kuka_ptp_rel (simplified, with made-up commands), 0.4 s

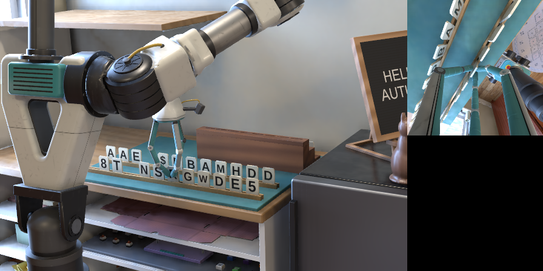R joints 127 31 -125 118 -77 62 81, 426 -55 48, 0 0 -100, -100 6 0, 5, tips 0 -12 199, 5 3 200, -7 4 200. Torso joints 229. Base. Camera -1032 -938 615, 85 46 -27, 46 -89 -5

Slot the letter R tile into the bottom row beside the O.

PTP_REL {A1 3.74, A2 1.75, A3 2.23, A4 -0.59, A5 4.99, A6 3.91, A7 -6.01}
GRIP(13.1)
SET_thumb({thumb_x 0.0, thumb_y 16.6, thumb_z -6.2})
SET_index({index_x -19.0, index_y -11.7, index_z -10.0})
SET_middle({middle_x 21.4, middle_y -12.2, middle_z -10.0})
SET_torso({t1 1.1})
